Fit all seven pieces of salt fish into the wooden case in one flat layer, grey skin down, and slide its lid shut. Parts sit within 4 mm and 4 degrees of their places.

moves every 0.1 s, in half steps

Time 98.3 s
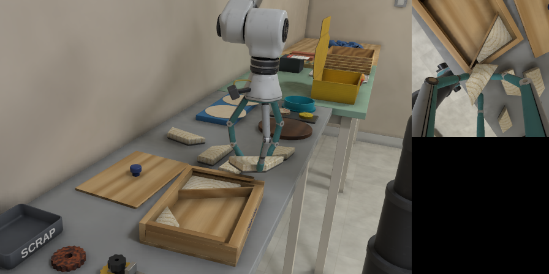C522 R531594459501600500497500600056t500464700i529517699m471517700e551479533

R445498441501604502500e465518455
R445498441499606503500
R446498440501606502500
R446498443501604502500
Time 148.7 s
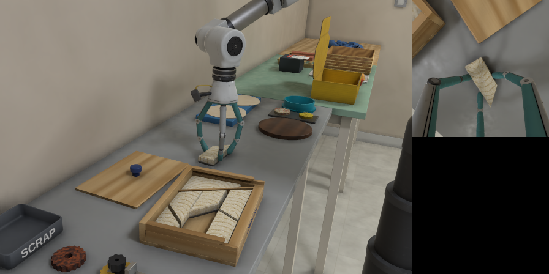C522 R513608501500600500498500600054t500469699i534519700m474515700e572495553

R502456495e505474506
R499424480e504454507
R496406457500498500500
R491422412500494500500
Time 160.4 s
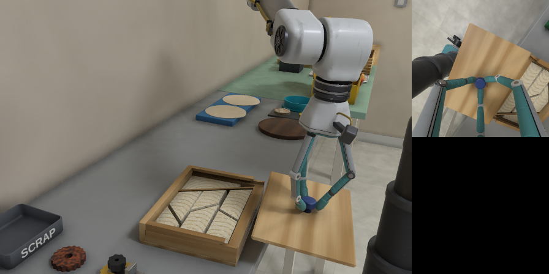C522 R551594414497600503407496536022t500482700i516508700m486509699e533492494

R508534494
R503520496
hold
hold
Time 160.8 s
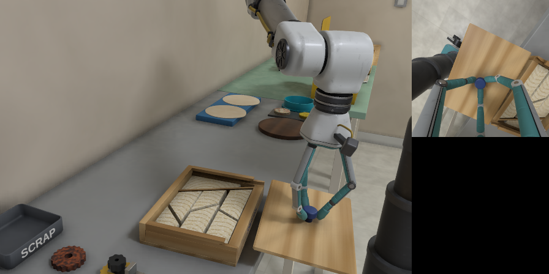C522 R551597413497600503407496536022t500482700i516508700m486509699e533495493

hold
R502498499
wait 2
R496498500498502496500
R490500503494504492500
R485500506492506488500
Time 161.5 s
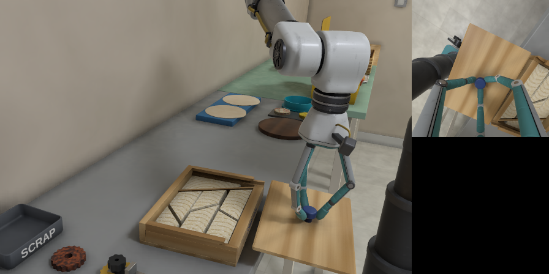C522 R551597414499600502407498537022t500482700i516508700m486509699e533496494

R483500506492506488500
R480500508495504489500
R475500508
R471498508
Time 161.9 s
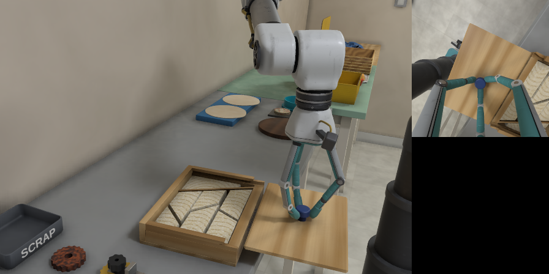C522 R548598415505600498408505539022t500482700i516508700m486509699e535497500

R468498508
R466498508
R464500509
R464500509
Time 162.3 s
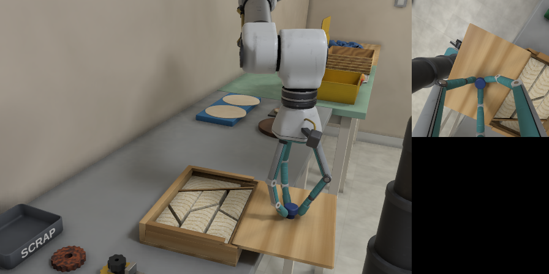C522 R543598417505600498408506539022t500482700i516508700m486509699e536497502

R466502508
R474500507
R483500502
hold
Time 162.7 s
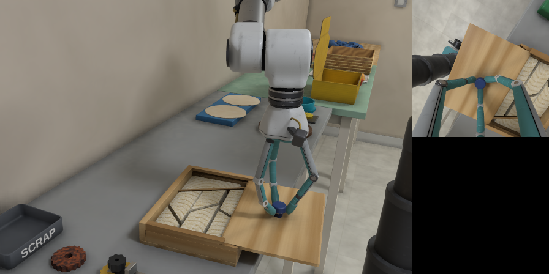C522 R538598418505600498408506539022t500482700i516508700m486509699e536497504

R497498499
hold
hold
R484498504
R466498508
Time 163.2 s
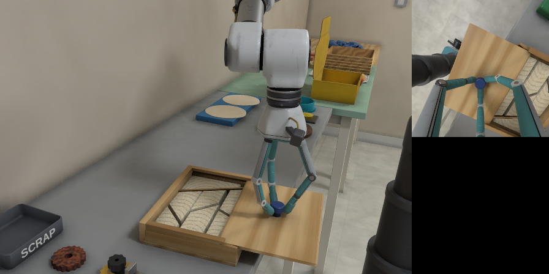C522 R537598419505600498408505539022t500482700i516508700m486509699e536497504

R441498517
R423498521
R412498525
R408498527
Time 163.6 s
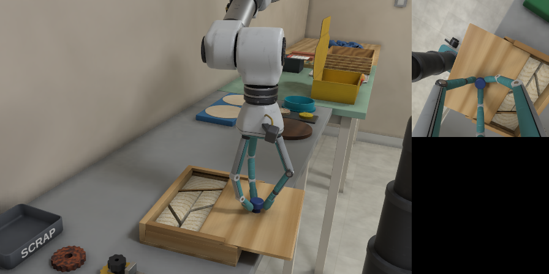C522 R526598422505600498408506539022t500482700i516508700m486509699e537496506

R407498530499502503500
R411498528
R426498522
R443498516
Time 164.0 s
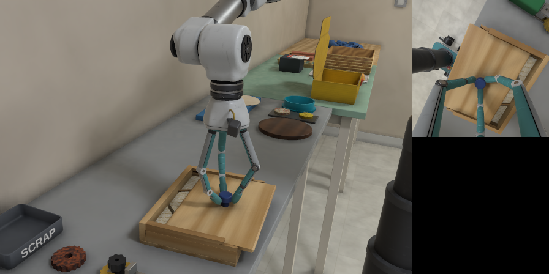C522 R511598427505600497409505540022t500482700i516508700m486509699e537497507

R463498510
R474498507
R484498504
R489498501
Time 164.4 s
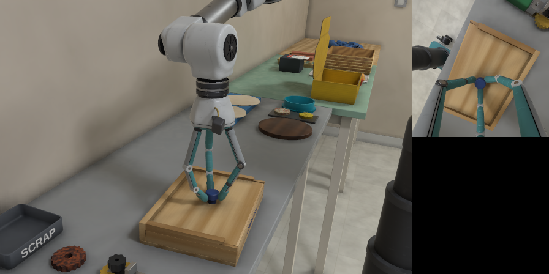C522 R506598429504600497409505540022t500482700i516508700m486508699e537497507

hold
Rt500505498i493498500m505497500
Rt500508497i490497499m507496500
Rt500512496i486496499m510495500
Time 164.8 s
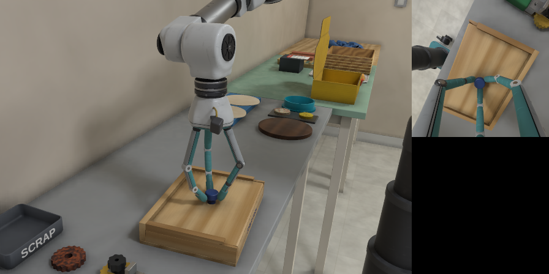C522 R505598429504600497409505540023t500480701i515508701m485507701e537497507

Rt500516495i483496497m513495498
Rt500520493i480495494m516494495
Rt500484500i514510500m485509500
Ri514508499
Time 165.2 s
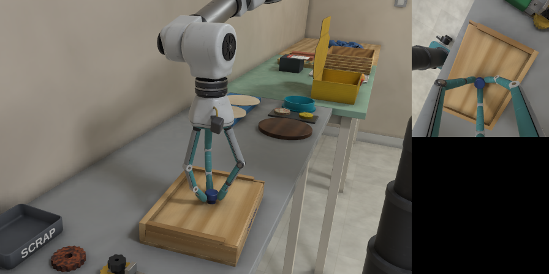C522 R505598429504600497408505540024t500480700i514510701m484509701e537497507

Rt500481501i516506500m484509500
Rt500481500i517507499m484509499
Rt500486499i515508498m487508498
Rt500493499i510507498m492505498
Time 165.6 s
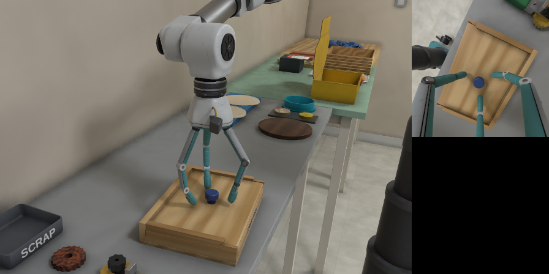C522 R505598429504600497409505540076t500453700i537521701m462522701e537497507

hold
Rt500502500i500501500
hold
Rt500501500
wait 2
R501478497t500494500i505503500m495503500
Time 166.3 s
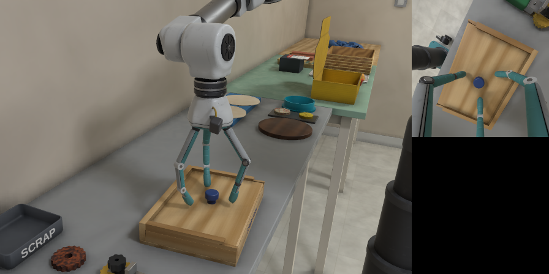C522 R505598429504600497409505540081t500453700i541524700m459523700e537497507

R502452499501500502500t500489500i510505500m490506500
R508414512498510514500t500485500i514508500m487508500
R516382528495522530500t500484500i515508500m486509500
R528360551487536549500t500483500i515509500m485509500
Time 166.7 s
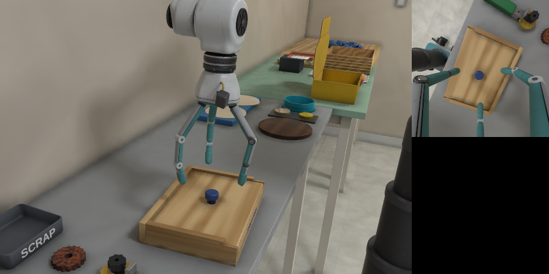C522 R505585432494600496411497546120t500433700i558533700m443533700e539489513

R540354565479548565500t500483500i515508500m485509500
R544364567472550568500t500483500i515508500m485508500
R542380559469546563500t500484500i514508500m485508500
R532408544474534550500t500485499i513508499m486508499
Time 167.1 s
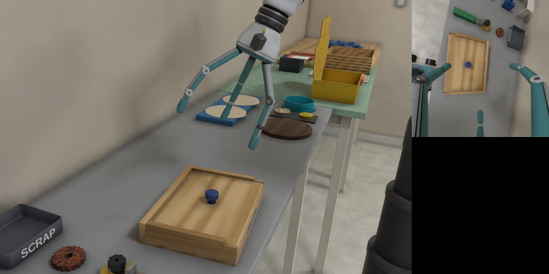C522 R509563442456589488432476570166t500410700i578544700m422545700e551473533

R520436530482524534500t500491500
R512462514489514522500
R505480506495508512500
hold
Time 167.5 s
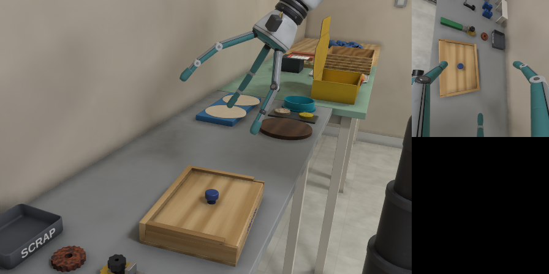C522 R510556446444582487442473577175t500404700i583548699m416548699e557471540

hold
hold
R501498497
hold
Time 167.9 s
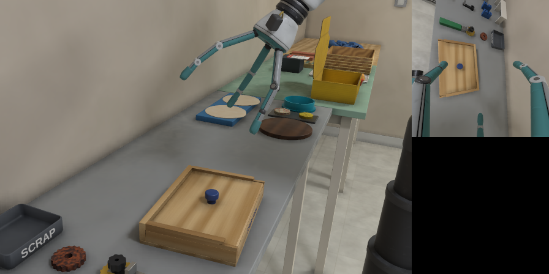C522 R510556446444582487442473577175t500404700i583548699m416548699e557471540

hold
hold
hold
hold
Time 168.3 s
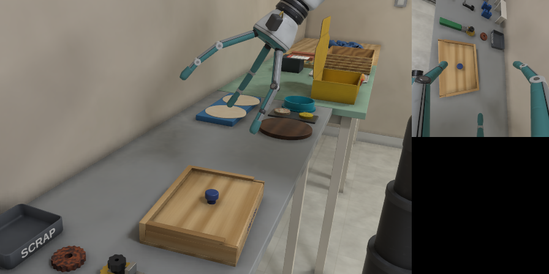C522 R510556446444582487442473577175t500404700i583548699m416548699e557471540

done
